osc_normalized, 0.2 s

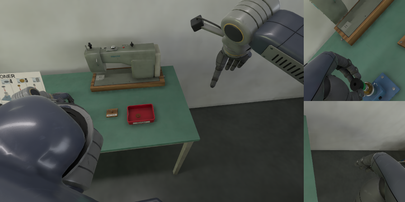R 539 82 443, 0 0 -100, 100 0 0, 96, tips 15 -12 123, 21 106 124, 4 106 125, -13 107 122, -28 104 102. L 226 684 137, -1 0 -100, -88 -48 1, 18, tips 16 -31 124, 24 -63 125, 6 -64 125, -9 -41 58, -21 -41 53. Camera 96 47 750, 53 38 -76, 58 -82 0

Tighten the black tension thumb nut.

[0.000, 0.000, 0.000, 0.000, 0.000, 0.000, -1.00, 0.000, 0.000, 0.000, 0.000, 0.000, 0.000, 0.000, 0.000, 0.000, 0.000, 0.000, 0.000, 0.000, 0.000, 0.000, -0.002, 0.003, -0.001, 0.004, -0.011, -0.567, 0.94, 0.000, 0.000, 0.000, 0.000, 0.000, 0.000, 0.000, 0.000, 0.000, -0.006, -0.004, -0.004, -0.002, -0.005, -0.010]
